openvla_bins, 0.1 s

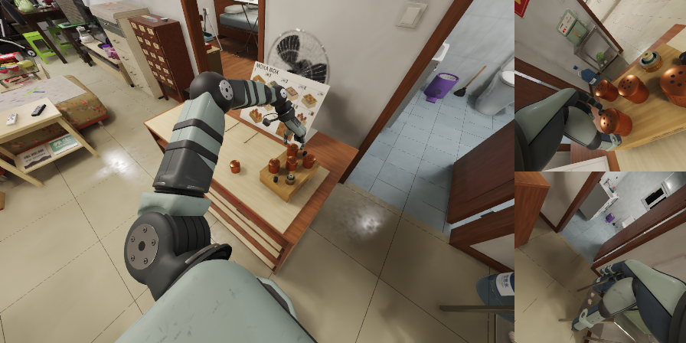R 535 340 152, 1 61 79, 71 -56 43, 81, tips 13 -10 103, 18 89 104, 3 90 105, -11 90 102. L 148 -108 697, 0 61 79, -88 -37 29, 36, tips 12 -6 104, 13 -73 105, 6 -37 59, -8 -34 54. Base. Head 43 52. Camera 618, 0 -61 -79

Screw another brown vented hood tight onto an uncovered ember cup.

128 128 128 128 128 128 255 128 128 128 128 128 128 128 128 128 128 128 128 128 128 128 127 104 97 115 128 128 128 128 128 128 128 128 128 128 128 128 128 128 128 128 128
